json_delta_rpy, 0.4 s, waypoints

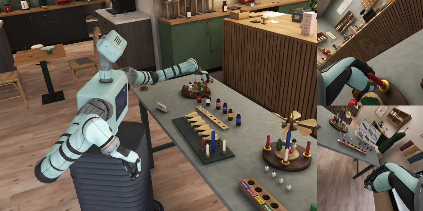R 320 -544 312, 0 0 -100, 100 -8 0, 0, tips 12 36 104, 18 44 105, 3 41 105. L 488 717 94, 16 1 -99, -62 -78 -11, 18, tips 10 -23 104, 19 -54 106, 4 -53 105. Base. Camera 602 -1241 928, -21 87 -45, 98 19 -10

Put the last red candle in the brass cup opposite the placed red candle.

{"right": {"position": {"x": -0.2, "y": -0.2, "z": -0.1}, "thumb": {"thumb_x": 0.2, "thumb_y": 3.7, "thumb_z": -1.3}, "index": {"index_x": -0.3, "index_y": -2.4, "index_z": -0.9}, "middle": {"middle_x": 0.2, "middle_y": -1.3, "middle_z": -0.7}}, "left": {"position": {"x": -0.5, "y": 0.1, "z": 1.7}, "grip": 0.27, "thumb": {"thumb_x": 1.8, "thumb_y": 0.9, "thumb_z": 0.0}, "index": {"index_x": -1.0, "index_y": -3.1, "index_z": -0.1}, "middle": {"middle_x": 0.0, "middle_y": -3.2, "middle_z": 0.1}}}
